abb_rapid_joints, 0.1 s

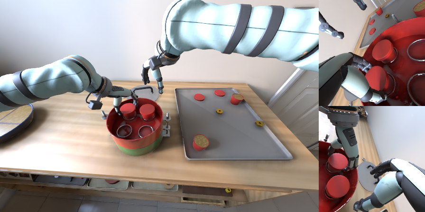R joints 124 45 -79 92 115 -73 55, 540 54 202, 0 0 -100, 71 71 0, 67, tips 13 -1 104, 18 79 105, 3 79 105. L joints 89 78 -57 119 108 -72 42, 514 155 111, 0 0 -100, -72 70 0, 53, tips 13 -7 104, 18 -72 105, 4 -72 105. Torso joints 149. Base. Head 4 29. Camera 218 7 413, 72 6 -69, 7 -100 -2
T_ROB_R: MoveAbsJ [124.4,44.7,-78.6,92.0,114.7,-72.7,54.7], vmax, fine, tool0;
T_ROB_R: g_MoveTo 66.6;
T_ROB_R: Set_thumb [12.7,-0.6,104.5];
T_ROB_R: Set_index [17.5,78.5,105.3];
T_ROB_R: Set_middle [3.3,78.6,105.2];
T_ROB_L: MoveAbsJ [88.5,77.8,-56.8,119.2,107.6,-71.9,41.6], vmax, fine, tool0;
T_ROB_L: g_MoveTo 52.5;
T_ROB_L: Set_thumb [12.5,-7.1,104.4];
T_ROB_L: Set_index [17.5,-72.1,105.1];
T_ROB_L: Set_middle [3.5,-72.3,105.1];
Set_torso [149.3];
Set_base [0.0,0.0,0.0];
Set_head [3.9,28.9];

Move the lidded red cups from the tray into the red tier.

T_ROB_R: MoveAbsJ [124.3,44.7,-78.5,91.9,114.7,-72.7,54.6], vmax, fine, tool0;
T_ROB_R: Set_thumb [12.8,-0.6,104.5];
T_ROB_R: Set_index [17.5,78.4,105.4];
T_ROB_R: Set_middle [3.4,78.3,105.2];
T_ROB_L: MoveAbsJ [88.2,77.7,-56.9,119.2,107.2,-71.6,41.5], vmax, fine, tool0;
T_ROB_L: g_MoveTo 37.5;
T_ROB_L: Set_thumb [13.7,-24.2,102.9];
T_ROB_L: Set_index [17.4,-61.2,104.7];
T_ROB_L: Set_middle [3.2,-66.0,104.2];
Set_base [0.0,-0.1,0.0];
Set_head [3.9,29.0];
